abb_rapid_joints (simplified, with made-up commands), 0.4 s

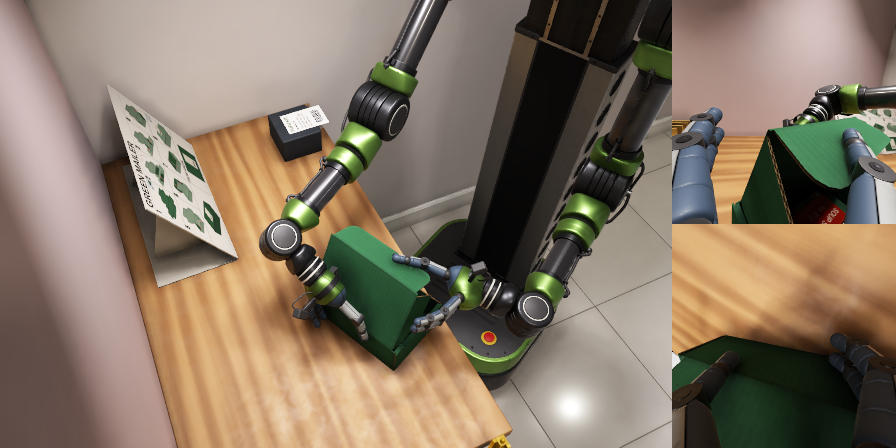R joints -4 38 43 60 -87 79, 665 -35 52, -1 34 -94, 12 -93 -34, 101, tips 0 -60 145, 12 58 147, -12 58 147. L joints 6 0 85 99 -86 -13, 586 70 204, 77 -61 20, -62 -78 1, 126, tips 0 75 145, 12 -74 146, -12 -74 146. Torso joints 658. Base. Camera 1113 364 1158, -46 -41 -79, -66 75 -1
T_ROB_R: MoveAbsJ [-4.2,38.4,42.6,60.2,-86.6,79.4], v10, fine, tool0;
T_ROB_R: g_MoveTo 100.5;
T_ROB_R: Set_thumb [0.0,-59.8,145.3];
T_ROB_R: Set_index [11.5,57.8,146.6];
T_ROB_R: Set_middle [-11.5,57.8,146.6];
T_ROB_L: MoveAbsJ [6.0,0.2,85.1,99.4,-85.7,-12.8], v10, fine, tool0;
T_ROB_L: g_MoveTo 126.1;
T_ROB_L: Set_thumb [0.0,75.2,145.4];
T_ROB_L: Set_index [11.5,-74.1,146.4];
T_ROB_L: Set_middle [-11.5,-74.2,146.3];
Set_torso [658.3];
Set_base [0.0,0.0,0.0];

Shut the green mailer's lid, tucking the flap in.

T_ROB_R: MoveAbsJ [-4.2,38.4,42.5,60.1,-86.7,79.2], v10, fine, tool0;
T_ROB_R: g_MoveTo 100.4;
T_ROB_R: Set_thumb [0.0,-58.8,145.3];
T_ROB_R: Set_index [11.5,57.3,146.5];
T_ROB_R: Set_middle [-11.5,57.4,146.5];
T_ROB_L: MoveAbsJ [7.2,-3.2,89.7,90.6,-86.4,-3.7], v100, fine, tool0;
T_ROB_L: Set_thumb [0.0,74.6,145.7];
